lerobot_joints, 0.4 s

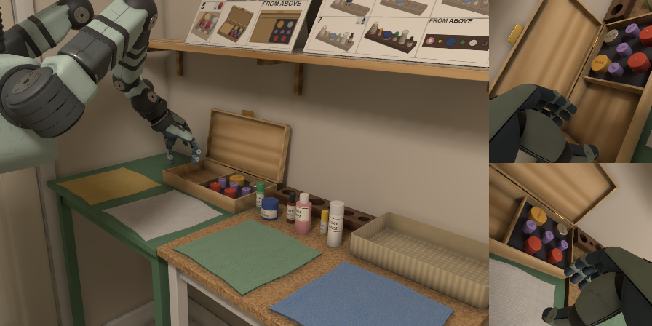R joints 127 -11 44 105 59 1 46, 493 -47 946, 0 0 -100, 88 -48 0, 46, tips 13 10 104, 18 69 105, 3 69 105, -10 69 102. L joints 128 -11 -6 94 -19 3 -8, 595 114 944, 0 0 -100, -92 38 -1, 46, tips 13 -10 105, 17 -69 105, 3 -69 105, -10 -69 102. Torso joints 755. Base. Camera -237 -1015 1339, 68 67 -32, 70 -71 1
{"right_j1.pos": 127.2, "right_j2.pos": -10.8, "right_j3.pos": 44.0, "right_j4.pos": 104.9, "right_j5.pos": 59.2, "right_j6.pos": 1.0, "right_j7.pos": 45.8, "right_grip.pos": 57, "right_thumb_x.pos": 12.8, "right_thumb_y.pos": 10.0, "right_thumb_z.pos": 104.5, "right_index_x.pos": 17.6, "right_index_y.pos": 69.1, "right_index_z.pos": 105.5, "right_middle_x.pos": 3.4, "right_middle_y.pos": 68.8, "right_middle_z.pos": 105.4, "right_ring_x.pos": -10.4, "right_ring_y.pos": 69.0, "right_ring_z.pos": 102.3, "left_j1.pos": 128.1, "left_j2.pos": -10.7, "left_j3.pos": -5.6, "left_j4.pos": 93.6, "left_j5.pos": -19.5, "left_j6.pos": 3.2, "left_j7.pos": -8.4, "left_grip.pos": 57, "left_thumb_x.pos": 12.6, "left_thumb_y.pos": -10.0, "left_thumb_z.pos": 104.5, "left_index_x.pos": 17.5, "left_index_y.pos": -68.6, "left_index_z.pos": 105.3, "left_middle_x.pos": 3.5, "left_middle_y.pos": -68.5, "left_middle_z.pos": 105.2, "left_ring_x.pos": -10.4, "left_ring_y.pos": -69.4, "left_ring_z.pos": 102.3, "t1.pos": 755.0, "forward.pos": 0.0, "left.pos": 0.0, "turn_left.pos": 0.0}

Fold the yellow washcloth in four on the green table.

{"right_j1.pos": 127.2, "right_j2.pos": -10.8, "right_j3.pos": 44.0, "right_j4.pos": 104.9, "right_j5.pos": 59.1, "right_j6.pos": 1.0, "right_j7.pos": 45.7, "right_grip.pos": 58, "right_thumb_x.pos": 12.8, "right_thumb_y.pos": 9.1, "right_thumb_z.pos": 104.5, "right_index_x.pos": 17.6, "right_index_y.pos": 69.8, "right_index_z.pos": 105.5, "right_middle_x.pos": 3.4, "right_middle_y.pos": 69.3, "right_middle_z.pos": 105.3, "right_ring_x.pos": -10.4, "right_ring_y.pos": 68.8, "right_ring_z.pos": 102.2, "left_j1.pos": 128.1, "left_j2.pos": -10.8, "left_j3.pos": -5.6, "left_j4.pos": 93.5, "left_j5.pos": -19.4, "left_j6.pos": 3.2, "left_j7.pos": -8.3, "left_grip.pos": 58, "left_thumb_x.pos": 12.7, "left_thumb_y.pos": -9.7, "left_thumb_z.pos": 104.5, "left_index_x.pos": 17.4, "left_index_y.pos": -68.2, "left_index_z.pos": 105.3, "left_middle_x.pos": 3.4, "left_middle_y.pos": -68.1, "left_middle_z.pos": 105.2, "left_ring_x.pos": -10.5, "left_ring_y.pos": -70.1, "left_ring_z.pos": 102.3, "t1.pos": 755.0, "forward.pos": -7.2, "left.pos": -5.5, "turn_left.pos": 13.8}
